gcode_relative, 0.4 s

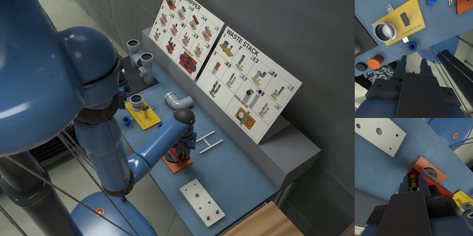R 397 -176 109, 0 0 -100, -61 80 0, 26. L 367 173 161, 0 0 -100, -71 -71 0, 39. Base. Camera -120 -689 1204, 44 47 -77, 72 -69 0

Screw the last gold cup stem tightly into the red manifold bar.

T1 G91 G1 X-0.1 Y0.3 Z0.8 A0.0 B0.0 C-13.8 S41.0
